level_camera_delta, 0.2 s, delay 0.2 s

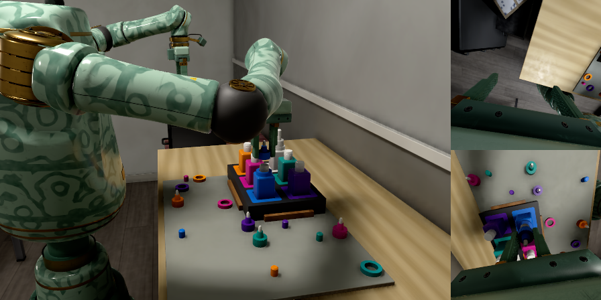R 84 287 810, -1 100 -2, -98 -1 -21, 29. L -158 196 1328, 1 100 0, 24 0 -97, 110. Base. Camera 449, -1 33 94, 100 2 0

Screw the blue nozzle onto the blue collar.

R502506503501494500485 L500499499
